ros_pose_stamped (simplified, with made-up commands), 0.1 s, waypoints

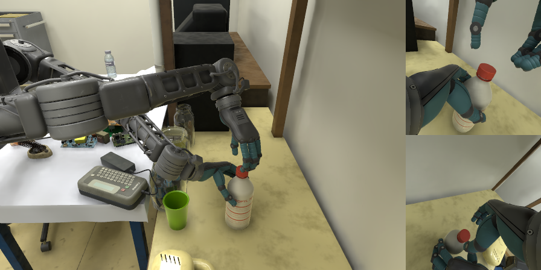R 712 -172 250, -1 0 -100, 36 -93 0, 56, tips 15 12 124, 21 82 126, 4 82 125, -12 83 122. L 712 -170 125, 60 -48 -64, -63 -78 0, 79, tips 15 0 124, 21 -94 125, 4 -95 125, -12 -95 122. Camera 532 -710 670, 11 84 -53, 99 -13 0
right_pose: {position: {x: 0.7117, y: -0.1724, z: 0.2498}, orientation: {x: 0.983, y: 0.182, z: -0.004, w: 0.002}}
right_gripper: {position: 0.0557}
right_thumb: {thumb_x: 0.0151, thumb_y: 0.0115, thumb_z: 0.1244}
right_index: {index_x: 0.0210, index_y: 0.0822, index_z: 0.1257}
right_middle: {middle_x: 0.0041, middle_y: 0.0823, middle_z: 0.1254}
right_ring: {ring_x: -0.0124, ring_y: 0.0828, ring_z: 0.1217}
left_pose: {position: {x: 0.7123, y: -0.1699, z: 0.1254}, orientation: {x: 0.854, y: -0.302, z: 0.400, w: 0.140}}
left_gripper: {position: 0.0793}
left_thumb: {thumb_x: 0.0155, thumb_y: 0.0000, thumb_z: 0.1243}
left_index: {index_x: 0.0209, index_y: -0.0941, index_z: 0.1254}
left_middle: {middle_x: 0.0041, middle_y: -0.0946, middle_z: 0.1253}
left_ring: {ring_x: -0.0124, ring_y: -0.0951, ring_z: 0.1215}

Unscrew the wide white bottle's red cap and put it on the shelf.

right_pose: {position: {x: 0.7117, y: -0.1727, z: 0.2440}, orientation: {x: 0.987, y: 0.161, z: -0.004, w: 0.004}}
right_gripper: {position: 0.0562}
right_thumb: {thumb_x: 0.0152, thumb_y: 0.0112, thumb_z: 0.1244}
right_index: {index_x: 0.0210, index_y: 0.0833, index_z: 0.1257}
right_middle: {middle_x: 0.0041, middle_y: 0.0825, middle_z: 0.1254}
right_ring: {ring_x: -0.0124, ring_y: 0.0826, ring_z: 0.1217}
left_pose: {position: {x: 0.7127, y: -0.1710, z: 0.1264}, orientation: {x: 0.854, y: -0.303, z: 0.400, w: 0.140}}
left_gripper: {position: 0.0723}
left_thumb: {thumb_x: 0.0145, thumb_y: -0.0049, thumb_z: 0.1243}
left_index: {index_x: 0.0209, index_y: -0.0903, index_z: 0.1253}
left_middle: {middle_x: 0.0041, middle_y: -0.0907, middle_z: 0.1253}
left_ring: {ring_x: -0.0124, ring_y: -0.0913, ring_z: 0.1215}
